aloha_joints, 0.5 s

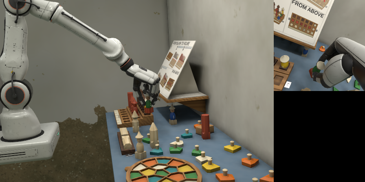R joints -7 2 124 -7 17 17, 606 99 138, 3 19 -98, 99 -15 0, 10, tips 22 44 176, 22 87 178, 9 64 89, -14 60 80, -31 59 73. Torso joints 461. Base. Camera 398 -1310 433, 11 98 -17, 99 -12 -8
[-0.119, 0.038, 2.169, -0.118, 0.305, 0.291, 0.07, 0.022, 0.044, 0.176, 0.022, 0.087, 0.178, 0.009, 0.064, 0.089, -0.014, 0.060, 0.080, -0.031, 0.059, 0.073, 0.461, 0.000, 0.000, 0.000]

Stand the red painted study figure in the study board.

[-0.256, 0.006, 2.204, -0.821, 0.459, 1.194, 0.00, 0.023, 0.056, 0.173, 0.024, 0.075, 0.174, 0.009, 0.064, 0.089, -0.014, 0.060, 0.080, -0.030, 0.059, 0.073, 0.461, 0.000, 0.000, 0.000]
